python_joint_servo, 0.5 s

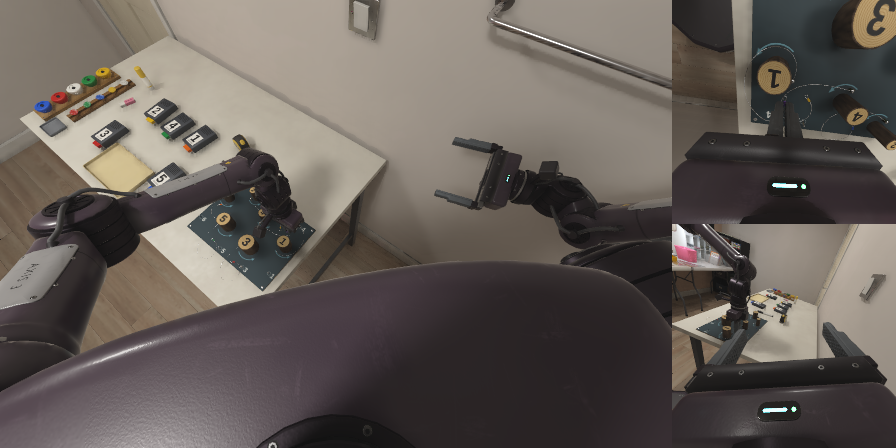R joints -17 103 -52 106 61 44 -120, 393 -334 321, 59 80 -7, 77 -53 37, 110. L joints 62 17 -94 72 -69 -21 95, 460 55 52, 0 0 -100, 72 69 0, 2. Torso joints 853. Base. Camera 115 -17 762, 42 -9 -90, -22 -97 0
right.servo_j([-0.295, 1.789, -0.912, 1.850, 1.073, 0.768, -2.091])
right.gripper.move(0.110)
left.servo_j([1.079, 0.303, -1.643, 1.256, -1.199, -0.375, 1.662])
left.gripper.move(0.002)
torso.move(0.853)
base.move(0.000, 0.000, 0.000)

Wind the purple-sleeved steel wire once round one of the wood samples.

right.servo_j([-0.296, 1.783, -0.911, 1.844, 1.072, 0.772, -2.092])
left.servo_j([1.025, 0.511, -1.632, 1.414, -1.147, -0.414, 1.793])
left.gripper.move(0.000)
torso.move(0.855)
